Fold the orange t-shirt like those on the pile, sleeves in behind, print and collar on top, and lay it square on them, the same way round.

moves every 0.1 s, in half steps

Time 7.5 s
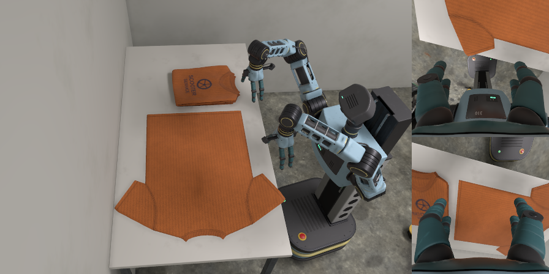C552 R558801554500600500531500405112t519434631i519566631m481566631r481434631e610783597 L578801465500600500469500595112t519566631i519434631m481434631r481566631e644769434

R502498498t500501500i500499500m500499500r500501500 L502500498t500499500i500501500m500501500r500499500
Rt500512500i500488500m500488500r500512500 L504500498t500488500i500512500m500512500r500488500
R502500496500498500500 L504502496500498500500
R504504494500494500500t500511500i500489500m500489500r500511500 L508504492500492500500t500489500i500511500m500511500r500489500e499502486
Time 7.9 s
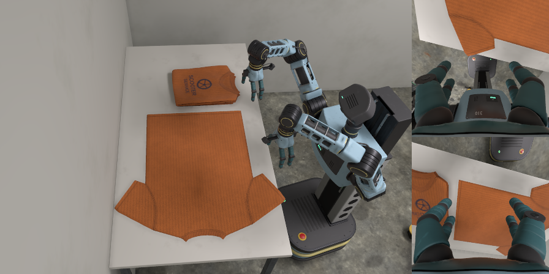C552 R558801554500600500532500405095t519445631i519556632m481556632r481444632e610783597 L578801465500600500468500595095t519555631i519444631m481444631r481556631e645769434

R504508492500492500500t500510499i500490499m500490499r500510499 L511506489500488500500t500489500i500511500m500511500r500489500e501504478
R505510488500488500500t500511500i500490500m500490500r500510500e488512503 L515510485500482500500t500489500i500511500m500511500r500489500e504504470
R505514484500484500500t500511500i500489500m500489500r500511500e484514505 L517514481500478500500t500489500i500511500m500511500r500489500e506504464
R503518482500478500500t500512500i500489500m500489500r500511500e480518505 L521518477500472500500t500489500i500511500m500511500r500489500e508506456
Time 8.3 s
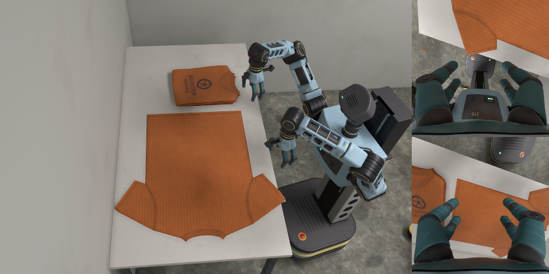C552 R559803552500600500539500408072t519457631i519545631m481545631r481455631e609784597 L580803463500600500458500591072t519543631i519455631m481455631r481545631e645769429

R503520478500474500500t500512500i500489500m500489500r500511500e478520505 L524522473500468500500t500489500i500511500m500511500r500489500e513506453
R505524476500472500500t500512500i500489500m500489500r500511500e474524505 L528524468500462500500t500489500i500511500m500511500r500489500e519506453
R506526472500470500500t500511500i500489500m500489500r500511500e472526504 L530526466500458500500t500488500i500511500m500511500r500489500e523504453
R506528472500468500500t500505500i500489500m500489500r500511500e476522503 L530528464500456500500t500495500i500511500m500511500r500489500e525508451
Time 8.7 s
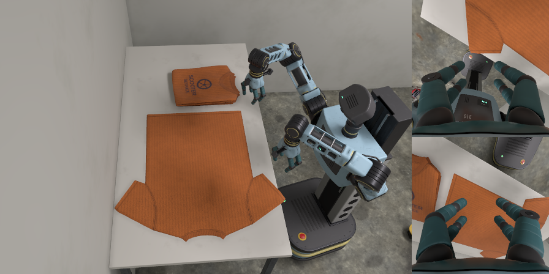C552 R559808548500600500554500416045t519471631i519533632m481533632r481467632e605788598 L585807458500600500439500579046t519529632i519467632m481467632r481533632e649770421

R504528472500466500500t500504500i500495500m500495500r500505500 L532528464500456500500t500495500i500505500m500505500r500495500e521512451
R504528472500466500500t500501500 L532530464500456500500t500499499e519516449
R504528470500466500500t500507498i500493498m500493498r500507498 L532528464500456500500t500493498i500507498m500507498r500493498e519518449
R506528470498466500500t500501499i500498499m500498499r500502499 L532528464500456500500t500499499i500502499m500502499r500498499e517520449
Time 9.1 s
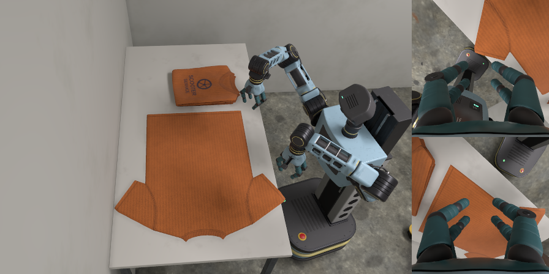C552 R559813543500600501569500428035t519475630i519527631m481527631r481473631e602790598 L590812452499600500421500561035t519525630i519473631m481473631r481527631e653772413

R506528472498468500500t500505499i500492498m500492498r500508498 L532528464500456498500t500496499i500508498m500508498r500492498e517522451
R506528472498468500500t500498501i500500501m500500501r500500501 L530528464500454498500t500502501i500499500m500499500r500500501e517526451
R504528472500468500500i500501501m500501501r500499501 L530530464500454498500i500499501m500499501r500501501e521524455
R504528472500466502500 L530530464500456500500e522522457
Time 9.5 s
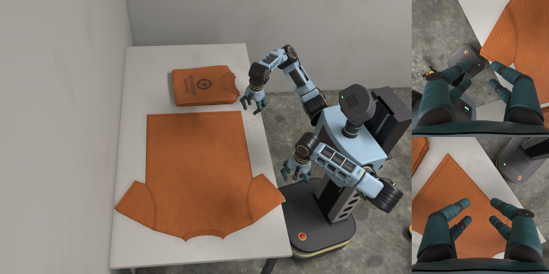C552 R560818539500600500582500442034t519475631i519525631m481525631r481475631e600791597 L595818446500600500407500538035t519526631i519475631m481475631r481525631e656776404

R504528472500466502500 L532530464500456500500e522524457
R506528472500466500500 L532528464500456500500e524526459
R506528472500466500500 L532528464500454500500e524528461
R506528472498466500500 L530528464500456500500e522530463
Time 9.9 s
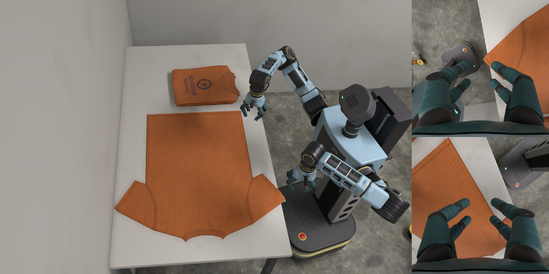C552 R560823534500600501592500460035t519474631i519526631m481526631r481474631e598791596 L600823440499600500401499512036t519526631i519474631m481474631r481526631e661780397

R504528472498468500500 L530530464500456498500e522530463
R504528472498468500500 L530530464500456498500e522532465
R504530472500468500500 L530530466500456498500e522536465
R504530472500466500500 L530528466498454500500e524536465
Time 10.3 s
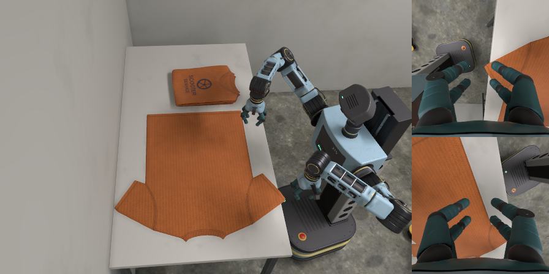C552 R560828529500600500598500478035t519474631i519526631m481526631r481474631e596792594 L605828434500600500401500486036t519526631i519474631m481474631r481526631e665786391

R505530474500466500500 L532528466498454500500e524538467
R506528472500466500500 L532528464500456500500e524540467
R505528474500466500500 L532530464500456500500e526542469
R504528472498468502500 L530528464500456498500
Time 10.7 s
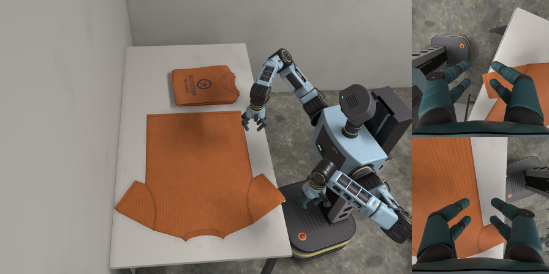C552 R561833524500600501600500498035t519474631i519526631m481526631r481474631e594792592 L610833428499600500408500461036t519526631i519474631m481474631r481526631e670793385

R503530474498468502500 L530530466500456498500
R503528474498468500500 L530528468500456498500e525544475
R503526476500468500500 L530526468498458500500e523548475
R503524476500472500500 L526524469498462500500e523544479
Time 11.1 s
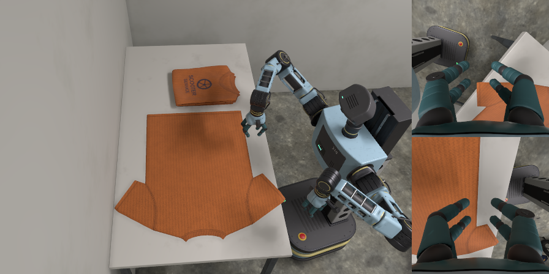C552 R561838520500600500599500517035t519474631i519526631m481526631r481474631e591793590 L615838422500600500421500439036t519526631i519474631m481474631r481526631e675800381

R503520480500476500500 L524522473498466500500
R503518484500480500500 L519518479500472500500
R503514488500482500500 L517514485500478500500
R503510490498486502500 L513510489500484498500
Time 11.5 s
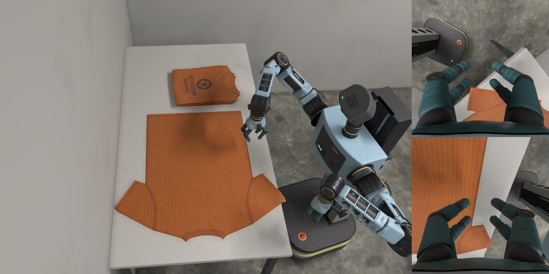C552 R562841517500600501596499529035t519474631i519526631m481526631r481474631e589794588 L618841419500600500432500427036t519526631i519474631m481474631r481526631e679806379

R502506494 L508506492500488498500
R502504498498496500500
R502502500500498500500 L504500498
L502500500
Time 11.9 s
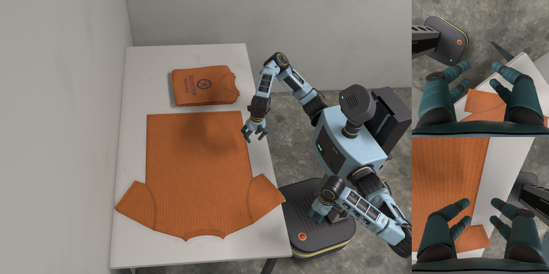C552 R562842516500600500595500531035t519474631i519526631m481526631r481474631e589794588 L618842418500600500435501424036t519526631i519474631m481474631r481526631e680807378

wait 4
R502498502 L502498502
L504498502
R504498502
hold
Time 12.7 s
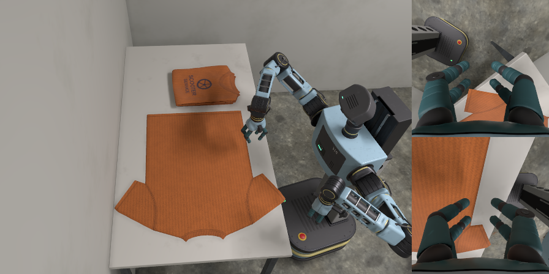C552 R562841516500600500595500531035t519474631i519526631m481526631r481474631e589794588 L619842418500600500435501424036t519526631i519474631m481474631r481526631e680808378

hold
hold
B501499499
B504491491
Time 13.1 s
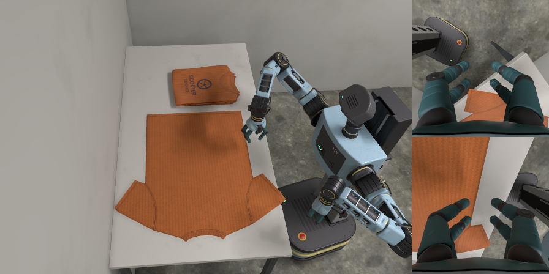C552 R562841517500600500595500531035t519474631i519526631m481526631r481474631e589794588 L618841418500600500435501424036t519526631i519474631m481474631r481526631e680808378

R500500502 B508477478
L498498508498500500500 B513462464
B516451453
B518446449
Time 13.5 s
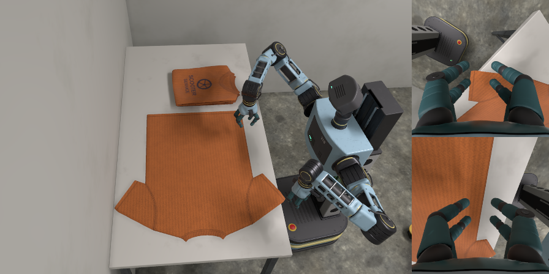C552 R553842544500600500598500520035t519474631i519526631m481526631r481474631e589795608 L598842439500600500426500432036t519526631i519474631m481474631r481526631e659807390

B518448450
B516455457
B511467467
B506482482
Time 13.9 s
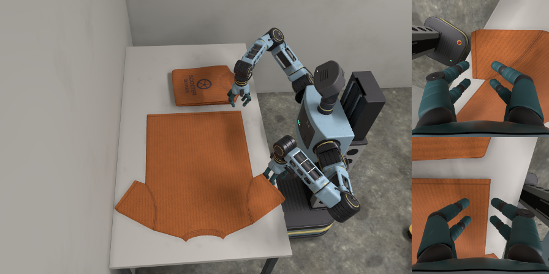C552 R548842573500600500600500509035t519474631i519526631m481526631r481474631e590794633 L581841464501600499419500441036t519526631i519474631m481474631r481526631e633808409

hold
hold
hold
hold
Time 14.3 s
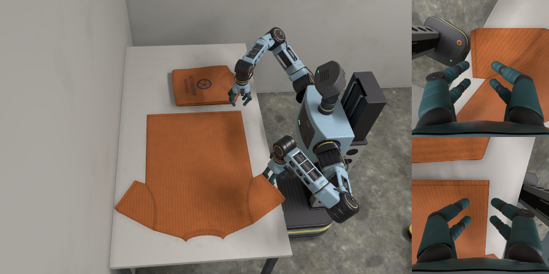C552 R548841572500600500600500509035t519474631i519526631m481526631r481474631e591794635 L581842463500600500419500441036t519526631i519474631m481474631r481526631e632808410

hold
hold
hold
hold
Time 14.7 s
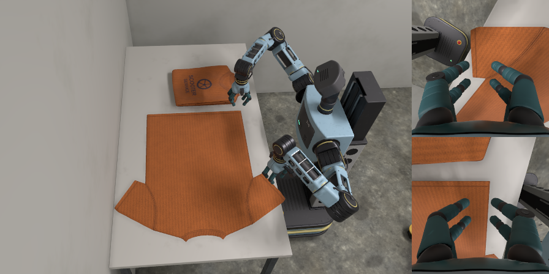C552 R548841572500600500600500509035t519474631i519526631m481526631r481474631e591794635 L581842463500600500419500441036t519526631i519474631m481474631r481526631e631807410

R502502500 L502502500
R502506502 L502506502
R502512502 L502512502
R502518502 L500518502
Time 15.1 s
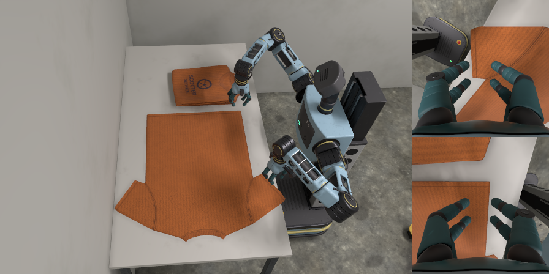C552 R548843572500600500600500509035t519474631i519526631m481526631r481474631e591795635 L581843463500600500419500441036t519526631i519474631m481474631r481526631e631808410

R500526502 L500526500
R500534502 L500534500
R500542502 L500542502
R502548502 L500548502
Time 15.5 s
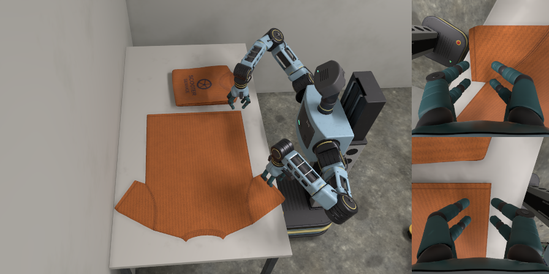C552 R548848572500600500600500509035t519474631i519526631m481526631r481474631e590796636 L580848463500600500419500441036t519526631i519474631m481474631r481526631e631810410

R502556504 L500554502
R500558506 L500558502
R500560504 L500560502
R500556504 L500556502
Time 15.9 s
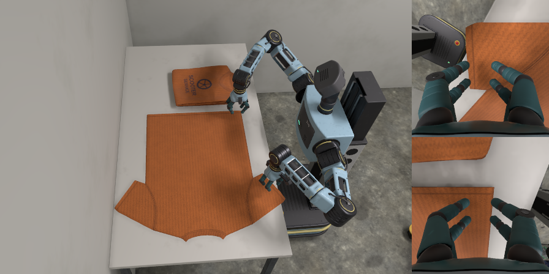C552 R547859573500600500600500509035t519474631i519526631m481526631r481474631e589800637 L580859464501600500419500441036t519526631i519474631m481474631r481526631e631814409

R502550504 L500550502
R502542504e496508502 L500542502
R502534502 L500534502
R500528502 L502528502
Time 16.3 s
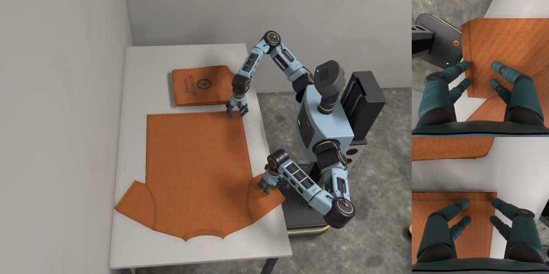C552 R547866574500600500600500509035t519474631i519526631m481526631r481474631e588802638 L579866464501600500419500441036t519526631i519474631m481474631r481526631e631816408

R500520500 L502520502
R502512500 L500512500
hold
R502504502
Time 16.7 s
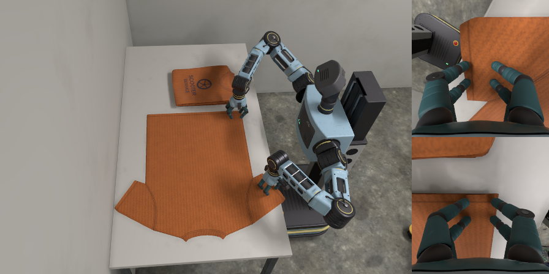C552 R547868574499600500600501509036t519474631i519526631m481526631r481474631e587802638 L579868464500600500419500441036t519526631i519474631m481474631r481526631e631817408

L500504500
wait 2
R498504500t500505500i500495500m500495500r500505500 L500504500t500495500i500506500m500506500r500495500
R496504500 L498504498
R494502500t500505500i500495500m500494500r500505500 L494504496t500495500r500495500
R494504500t500505500i500495500m500494500r500505500 L494504496t500495500i500505500m500505500r500495500
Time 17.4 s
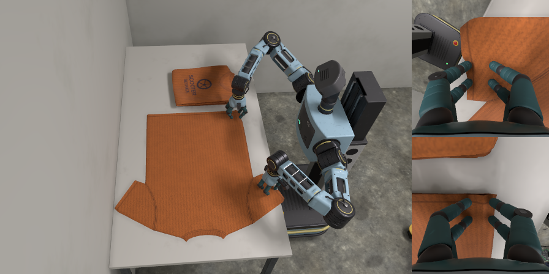C552 R547868573499600500600501509027t519478631i519522631m481522631r481478631e587803638 L579868464500600500419500441027t519522631i519478631m481478631r481522631e631817408

R494504502t500505500i500495500m500495500r500505500 L494504496t500495500i500505500m500505500r500495500
R494504502t500505500i500495500m500494500r500505500 L494504496t500495500i500505500m500505500r500495500
R494504502t500505500i500495500m500495500r500505500 L494504496t500495500i500505500m500505500r500495500
R494504500t500505500i500495500m500495500r500505500 L496504496t500495500i500505500m500505500r500495500
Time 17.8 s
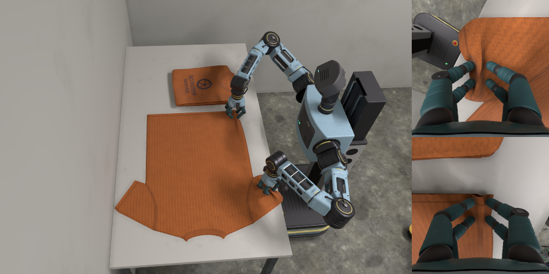C552 R545868573499600500600501509018t519483631i519517631m481517631r481482631e587803637 L578868463500600500419500441018t519517631i519483631m481483631r481517631e631817408

R494504500t500505500i500495500m500495500r500505500 L496504496t500495500i500505500m500505500r500495500
R494504500t500505500i500495500m500495500r500505500 L496504496t500495500i500504500m500504500r500495500
R494502500t500505500i500495500m500495500r500505500 L494504496t500495500i500504500m500504500r500495500
R494504500t500505500i500495500m500495500r500505500 L494504496t500495500i500504500m500504500r500495500
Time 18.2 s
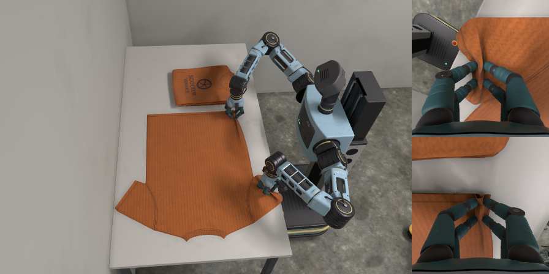C552 R544868573500600500600500509007t519489631i519512631m481511631r481487631e586803636 L577868462500600500419500441007t519511631i519488631m481488631r481512631e630817408

R496504500500502500500t500505500i500495500m500494500r500505500 Lt500495500i500504500m500504500r500495500
Rt500505500i500494500m500494500r500505500 Lt500495500i500504500m500504500r500495500
Rt500506500i500493500m500494500r500505500 Lt500495500i500505500m500505500r500495500
Rt500501499i500493499m500497499r500506499 Lt500499500i500501500m500506500r500494500
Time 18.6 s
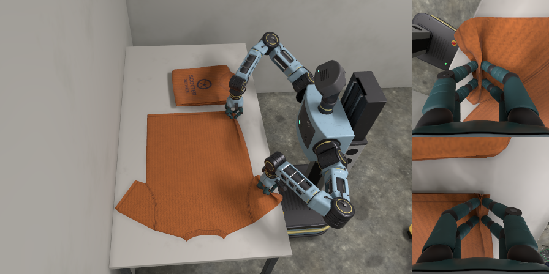C552 R544868573499600500600501508002t519492632i519510633m481509633r481490632e586802636 L576868462500600500419500441002t519507632i519489632m481489632r481509632e630817408

Ri500497498r500507499 Lm500501499r500493499
Rr500508499 Lt500496498i500504498m500504498r500496498
Rt500514495i500481491m500481491r500517492 Lt500486494i500519491m500519491r500481490
Rt500523488i500467480m500467479r500530480 Lt500477487i500533480m500533480r500469479
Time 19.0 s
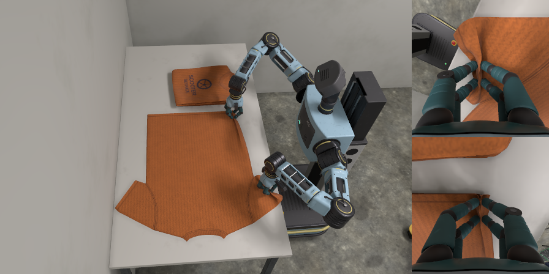C552 R543868573499600500600501508001t519492631i519509632m481509633r481492632e586803636 L576868462500600500419500441002t519507632i519489631m481490631r481507632e630817408

Rt500530482i500458468m500457467r500539468 Lt500471481i500541470m500540470r500461469
Rt500529481
hold
hold
Lt500472481
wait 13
R502502502 L500502500500502500500
R502500502500500498500 L500496500
